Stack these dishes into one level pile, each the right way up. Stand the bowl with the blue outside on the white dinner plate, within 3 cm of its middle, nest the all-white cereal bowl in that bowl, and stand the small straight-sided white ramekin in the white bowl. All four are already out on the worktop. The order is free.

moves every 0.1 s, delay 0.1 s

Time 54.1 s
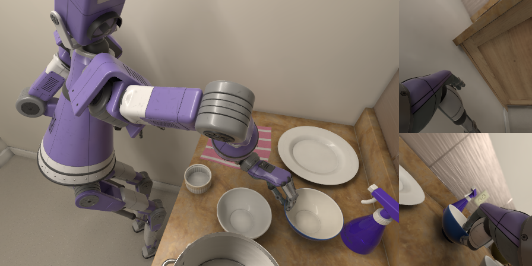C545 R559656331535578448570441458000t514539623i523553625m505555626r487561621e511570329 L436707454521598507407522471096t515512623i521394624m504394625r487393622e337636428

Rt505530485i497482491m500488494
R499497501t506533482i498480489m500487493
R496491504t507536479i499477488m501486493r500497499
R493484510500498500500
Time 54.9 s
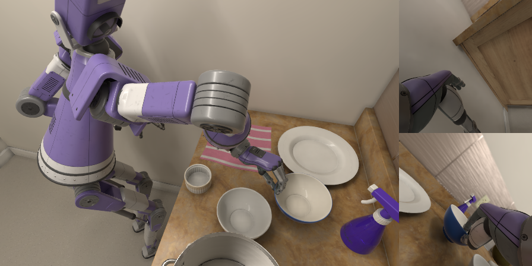C545 R552649342536581453575445463000t513540623i520553625m502554625r488558620e509565329 L436707454521598507407522471096t515512623i521394624m504394625r487393622e337636428

R481488551501491502500
R487489553501491501500
R499491553501492500500
R511494552501492500500
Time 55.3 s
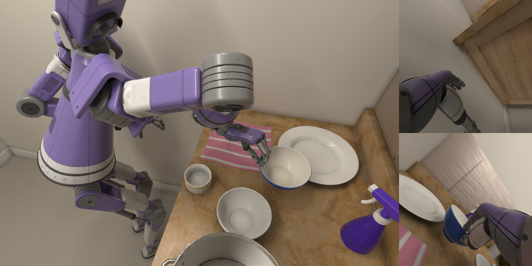C545 R545644363539582459581448472000t513540623i520553625m502554625r488558620e513562339 L436707454521598507407522471096t515512623i521394624m504394625r487393622e337637428

R527497544500493500500e509505522
R539499535500493500500e507510509
R549501524500493499500e506515500
R553503515500493498500e505516496
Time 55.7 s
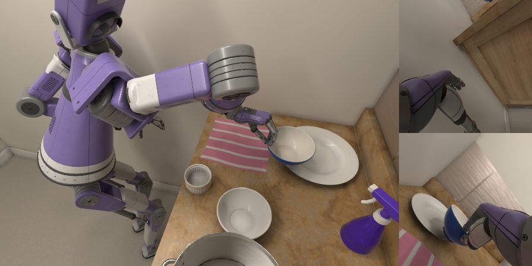C545 R556644381542583464584449480000t513540623i520553625m502554625r488558620e516563350 L436707454521598507407522471096t515512623i521394624m504394625r487393622e337636428

R555504507500493497500t508537478r500500501e504513498
R552504502499494497500e504511502
R542502500499495497500
R532502498499496498500r500498500
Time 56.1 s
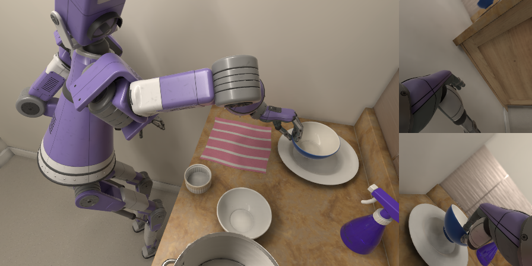C545 R578645384547582467584447488000t513540623i520553625m502554625r487558621e518568350 L436707454521598507407522471096t515512623i521394624m504394625r487393622e337636428

R517500498
hold
hold
R500499499
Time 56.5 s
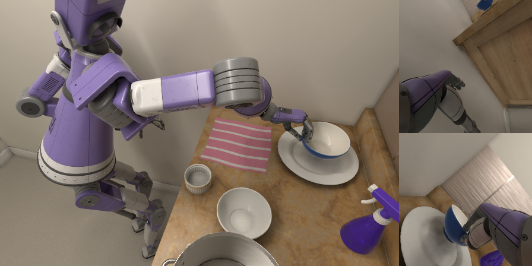C545 R585646384548581468584446490000t513540623i520553625m502554625r487558621e519570350 L436707454521598507407522471096t515512623i521394624m504394625r487393622e337636428

hold
hold
R500499500500500498500
hold
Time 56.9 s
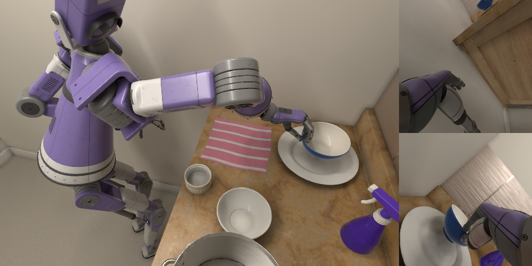C545 R585646384549581468584446490000t513540623i520553625m502554625r487558621e519570350 L436707454521598507407522471096t515512623i521394624m504394625r487393622e337636428

hold
R500506504497500502500e503507504
R500513507495500504500e506513505
R500516505496500504500e504514504
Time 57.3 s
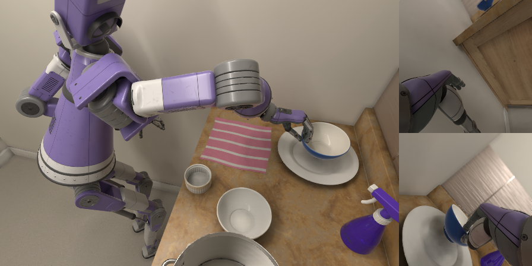C545 R585648385547581466584447491000t513540623i520553625m501554625r487558621e519571351 L436707454521598507407522471096t515512623i521394624m504394625r487393622e337636428

R501512502
R500508500
R499506500m503486492r500497499
hold
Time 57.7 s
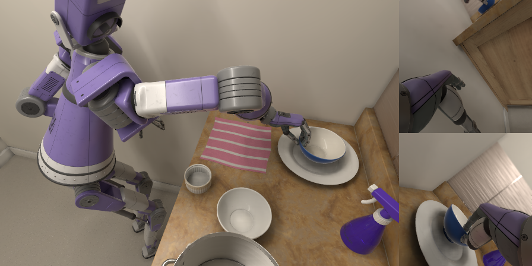C545 R585653386545582464586450493000t513540623i520553625m501554625r487558621e521576353 L436707454521598507407522471096t515512623i521394624m504394625r487393622e337636428

R500500500
hold
hold
R500499500500500500500t505528486i500482491m504489493r501499500
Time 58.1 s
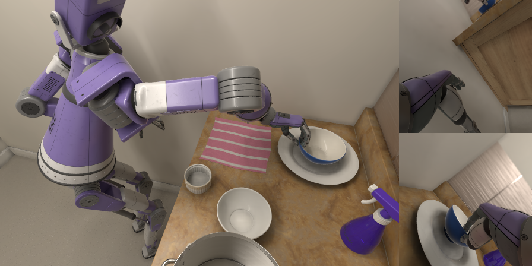C545 R585654386545582464586449493000t514541623i520554625m501553625r487556621e521576353 L436707454521598507407522471096t515512623i521394624m504394625r487393622e337636428

Rt501510496i500494497m501496498r500499500
R500497500t500499500i501500500m499500500r500501500
R499496500t500498500i502501500m497501500
R499489500t500499500i501502500m499502500r500502500
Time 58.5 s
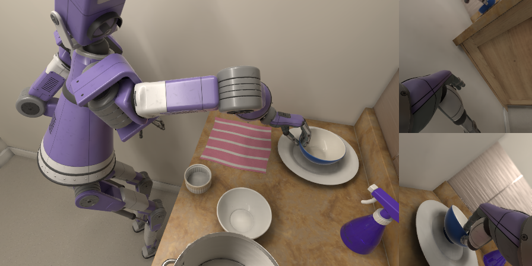C545 R585653386545582464586450493001t513538623i520555625m502554626r487557621e521576353 L436707454521598507407522471096t515512623i521394624m504394625r487393622e337636428

R497481499500501499500t500499500i500503500m499502500r500503500
R488477492500505499500t501496500i500506500m500507500r500506500
R477480484500510499500t501489500i500511500m501510500r500509500
R467487477500514499500t501484501i501515501m500512500r500513501e495493489
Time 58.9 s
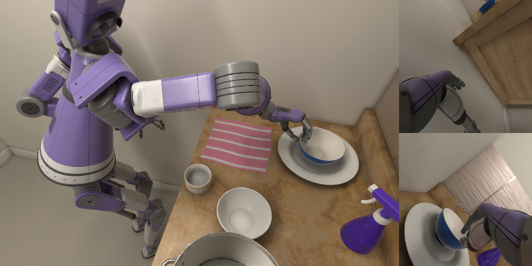C545 R581645383544581462585449489010t514535624i520560625m501559625r487562621e519572350 L436707454521598507407522471096t515512623i521394624m504394625r487393622e337636428

R461494474499517498500t501485501i501514501m501514500r500515501e497499489
R458498471499518498500m502510500r501510500e498503490
R457498470499519498500r501503500e498504489
R455499469500519498500e497498492
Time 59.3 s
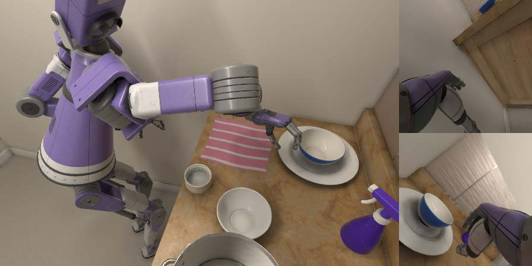C545 R565643371536580452578446469042t515518625i521575626m503575625r487578622e518570345 L436707454521598507407522471096t515512623i521394624m504394625r487393622e337637428

R456501469500519498500m501501500e497494496
R455500468499519498500e497489501
R455500469499519499500e497485506
R456500470499519499500e497484507
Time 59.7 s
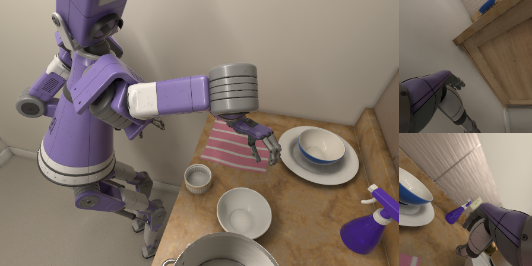C545 R547642358526579445566444450043t515517625i521576626m504576625r488576622e516568343 L436706454521598507407522471096t515512623i521394624m504394625r487393622e337637428

R456502468499520498500e498493501
R456501468499519498500e497496495
R458501470499518499500e496496493
R465501475499515499500e497495497
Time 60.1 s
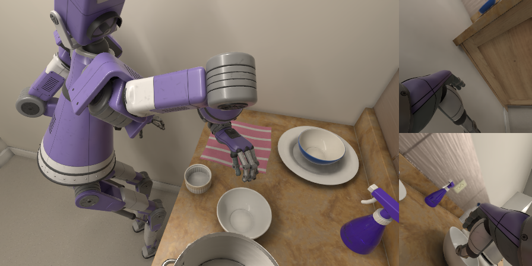C545 R528643344513579440549442435043t515517625i521576626m504576625r488576622e515564343 L436707454521598507407522471096t515512623i521394624m504394625r487393622e337636428

R474500482500512499500e497493500
R487500491e498494502
R495501497
hold
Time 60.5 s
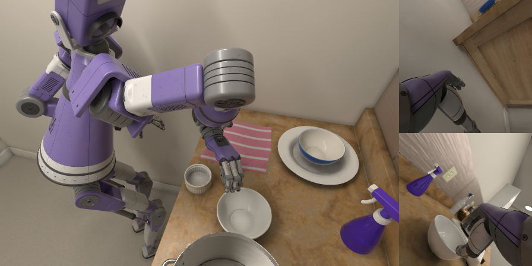C545 R519643338505579438540442429043t515517625i521576626m504576625r488576622e514562342 L436707454521598507407522471096t515512623i521394624m504394625r487393622e337637428

hold
hold
R501510500t500504500i500495500m500497500r500497500
R501519500499501500500t500506500i500493500m500495500r500495500
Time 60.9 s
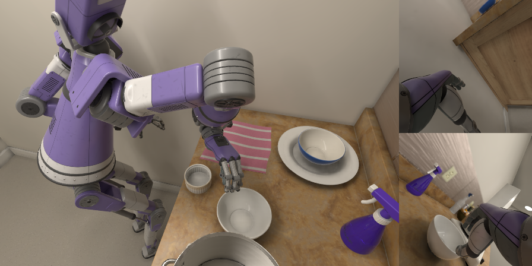C545 R519643338505579438540442429043t515518625i521575626m504576625r488576622e513562342 L436707454521598507407522471096t515512623i521394624m504394625r487393622e337637428

R501523500i500493500m500495500r500495500
R501523501t500505500m500495500r500495500
R501521501t500504499i500496499m500499500r500496500
R500518500t501514497i500492498m500496499
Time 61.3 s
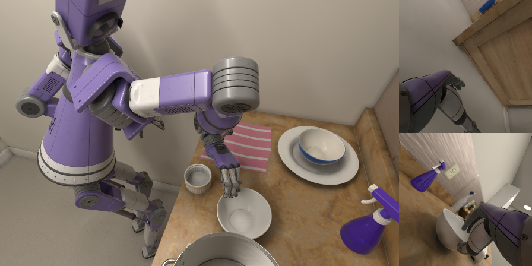C545 R520653338505578437539441429029t515524625i521568626m504569625r488570622e518569347 L436707454521598507407522471096t515512623i521394624m504394625r487393622e337637428

R500510500t500502499i500499499m500499499
Rt500507498i500497499m500497499
R500500500t499494502i500505501m500500501
Rm500500501
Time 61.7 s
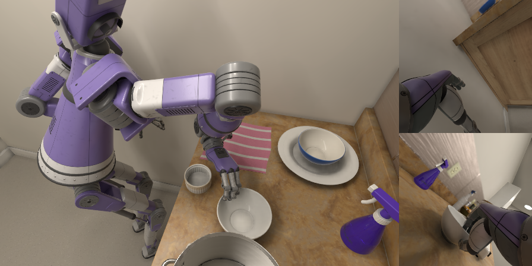C545 R520656338505578437539441429018t515532623i521563624m504567624r488568622e519573349 L436707454521598507407522471096t515512623i521394624m504394625r487393622e337637428

Rt500497502i500500501m500499501r500497500
Rt500505500i500496500m500495500r500495500
Rt500507500i500495500m500494500r500495500
Rt500507500i500495500m500494500r500495500
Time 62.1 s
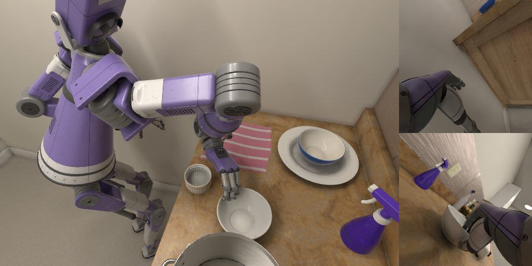C545 R520656338505578438539441429019t515530625i521563625m504564626r488564622e519573349 L436707454521598507407522471096t515512623i521394624m504394625r487393622e337637428

Rt500501500i500495500m500494500r500495500
Ri500494500m500494500r500500499
Ri500494500m500494500r500500499
Ri500494500m500494500
